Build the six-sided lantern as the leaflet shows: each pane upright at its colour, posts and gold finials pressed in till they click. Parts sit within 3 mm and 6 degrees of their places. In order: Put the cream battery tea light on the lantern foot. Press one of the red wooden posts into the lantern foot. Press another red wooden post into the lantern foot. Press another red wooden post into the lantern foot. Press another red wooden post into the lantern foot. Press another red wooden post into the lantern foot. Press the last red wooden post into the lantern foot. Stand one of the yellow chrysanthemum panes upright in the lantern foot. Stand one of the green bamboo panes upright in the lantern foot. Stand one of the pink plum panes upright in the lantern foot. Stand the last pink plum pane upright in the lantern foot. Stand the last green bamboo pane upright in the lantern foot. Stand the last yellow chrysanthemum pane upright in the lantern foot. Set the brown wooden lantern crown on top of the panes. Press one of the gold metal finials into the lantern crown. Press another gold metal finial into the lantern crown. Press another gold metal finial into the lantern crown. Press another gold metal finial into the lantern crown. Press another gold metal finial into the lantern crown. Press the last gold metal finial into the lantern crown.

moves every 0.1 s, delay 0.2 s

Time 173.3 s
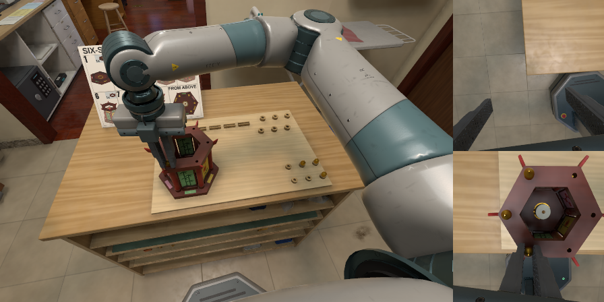C551 R463604330500600500600500503014e542542360 L371590294500600500597500525128e343509215 E486550

hold
hold
R501500498
R501502498500500500520
hold
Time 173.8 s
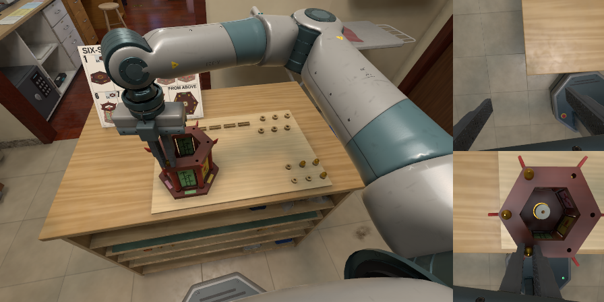C551 R463603330500600500600500503014e542542360 L371590294500600500597500525128e343509215 E486550

hold
hold
R502497500
R503485500
R507471501
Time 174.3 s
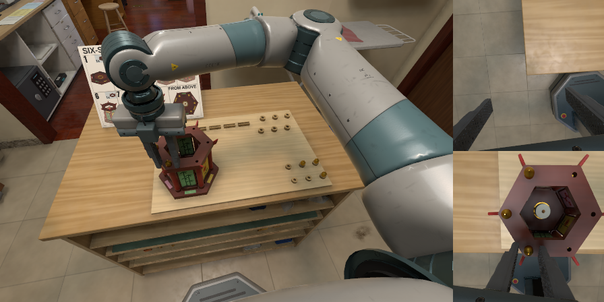C551 R463604330500600500600500503034e542542360 L371590294500600500597500525128e343509215 E486550

R518464504
R531466507
R547478511
R558489514
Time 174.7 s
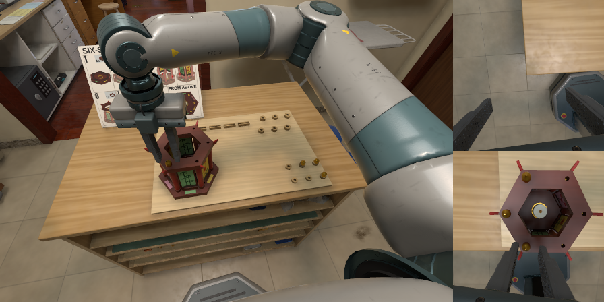C551 R466595331500600500600500503034e547536360 L371590294500600500597500525128e343509215 E486550

R564501515e564503499
R565508515
R564513515
R564517515
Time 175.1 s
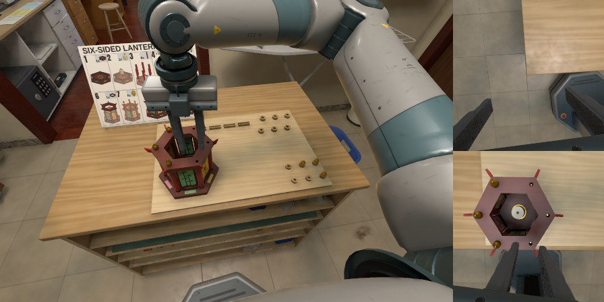C551 R482592335499600500600501503034e562536361 L371590294500600500597500525128e343509215 E486550

R564519515
R564521515
R563523514
R562524514e565519473
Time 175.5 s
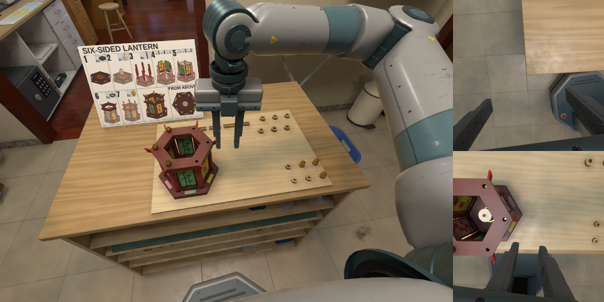C551 R506598341499600500600501503034e592543356 L371590294500600500597500525128e342510215 E486550

R561526514e563515469
R560527514e560516466 Le500499502
R560528515e557515463
R560528515
